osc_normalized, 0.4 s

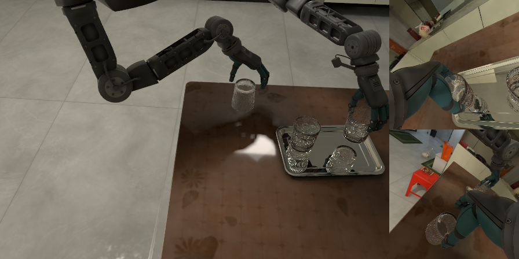R 339 160 866, 0 0 -100, 76 65 0, 91, tips 16 -6 124, 21 100 126, 4 100 125, -13 100 122. L 699 277 871, 0 0 -100, -96 29 0, 71, tips 15 -5 125, 21 -91 125, 4 -92 125, -13 -85 122. Base. Camera 950 -602 1623, -53 45 -72, 65 76 0

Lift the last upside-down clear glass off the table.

[-0.001, 0.001, -0.054, 0.000, 0.000, 0.000, -0.90, 0.000, 0.000, 0.000, 0.000, 0.000, 0.000, 0.000, 0.000, 0.000, 0.000, 0.000, 0.000, 0.006, 0.000, -0.045, 0.000, 0.000, 0.000, -0.18, 0.000, 0.000, 0.000, 0.000, 0.000, 0.000, 0.000, 0.000, 0.000, 0.000, 0.000, 0.000, 0.000, 0.000, 0.000]
